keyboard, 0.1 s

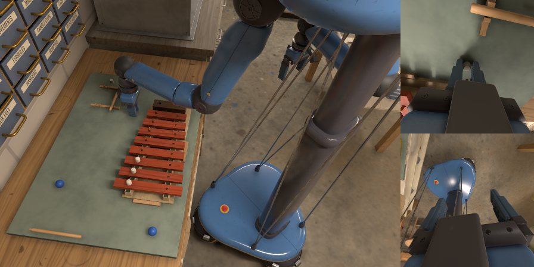R 412 803 962, 0 100 0, 83 0 56, 94. L -227 897 805, 0 100 0, 13 0 99, 21. Base. Camera 930, 3 79 61, 100 -4 0

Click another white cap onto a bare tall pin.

L> x21
